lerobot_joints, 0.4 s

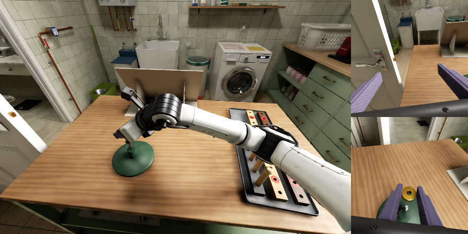R joints 59 23 -61 108 -138 69 30, 549 53 147, 56 52 -64, 69 -73 1, 33. L joints -7 61 51 134 -103 77 14, 450 397 331, 89 -16 -42, -17 -98 0, 128. Torso joints 342. Base. Camera 152 -26 502, 74 -23 -63, -30 -95 0
{"right_j1.pos": 59.4, "right_j2.pos": 22.8, "right_j3.pos": -60.9, "right_j4.pos": 108.2, "right_j5.pos": -138.1, "right_j6.pos": 68.6, "right_j7.pos": 29.8, "right_grip.pos": 26, "left_j1.pos": -7.2, "left_j2.pos": 61.0, "left_j3.pos": 51.3, "left_j4.pos": 133.8, "left_j5.pos": -103.4, "left_j6.pos": 77.2, "left_j7.pos": 13.8, "left_grip.pos": 100, "t1.pos": 342.2, "forward.pos": 0.0, "left.pos": 0.0, "turn_left.pos": 0.0}

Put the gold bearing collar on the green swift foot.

{"right_j1.pos": 57.7, "right_j2.pos": 25.2, "right_j3.pos": -60.7, "right_j4.pos": 111.8, "right_j5.pos": -138.7, "right_j6.pos": 68.7, "right_j7.pos": 30.6, "right_grip.pos": 0, "left_j1.pos": -7.1, "left_j2.pos": 61.0, "left_j3.pos": 51.4, "left_j4.pos": 133.9, "left_j5.pos": -103.4, "left_j6.pos": 77.3, "left_j7.pos": 13.8, "left_grip.pos": 100, "t1.pos": 342.2, "forward.pos": 0.0, "left.pos": 0.0, "turn_left.pos": 0.0}
